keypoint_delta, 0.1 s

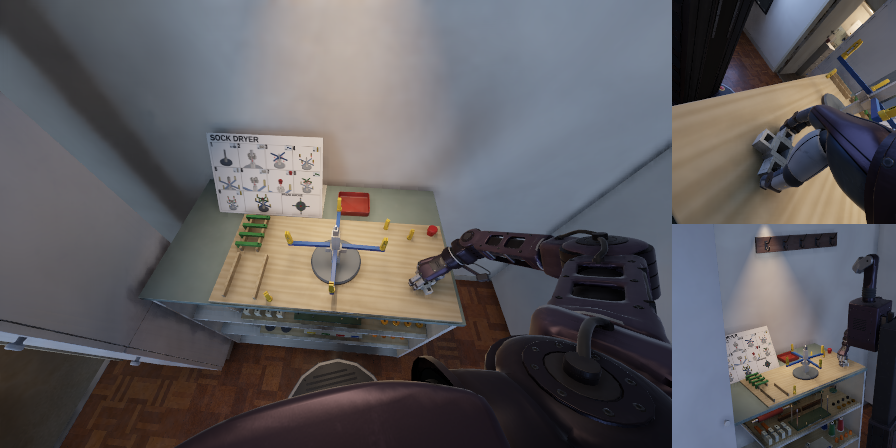R 278 681 274, 0 100 0, -96 0 -26, 61, tips 12 2 105, 20 75 105, 5 76 105, -8 34 53, -18 33 48. Base. Camera 709, 0 80 60, 100 0 0

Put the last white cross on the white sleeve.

R499498500486500496514500504t501526498i499485499m500488498r500500498l501500499 B500500500
